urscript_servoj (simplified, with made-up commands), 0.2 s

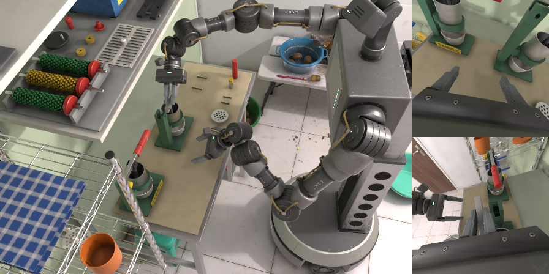R joints 93 7 -101 39 -40 52 67, 718 14 264, 1 83 -56, 99 -8 -11, 14. L joints 26 11 -25 116 -29 -89 55, 604 143 141, 77 -3 -64, -4 -100 0, 92. Torso joints 761. Base. Camera 379 970 1371, 13 -58 -80, -99 -12 -7
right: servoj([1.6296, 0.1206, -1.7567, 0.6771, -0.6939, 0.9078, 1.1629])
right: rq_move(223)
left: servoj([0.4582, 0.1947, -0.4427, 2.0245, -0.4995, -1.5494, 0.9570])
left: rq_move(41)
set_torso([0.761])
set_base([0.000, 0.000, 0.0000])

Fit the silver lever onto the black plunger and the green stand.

right: servoj([1.6766, 0.0712, -1.8703, 0.6307, -0.6692, 0.8456, 1.2065])
right: rq_move(237)
left: servoj([0.4590, 0.1989, -0.4490, 2.0237, -0.4988, -1.5471, 0.9634])
set_torso([0.762])
set_base([0.000, 0.000, 0.0002])
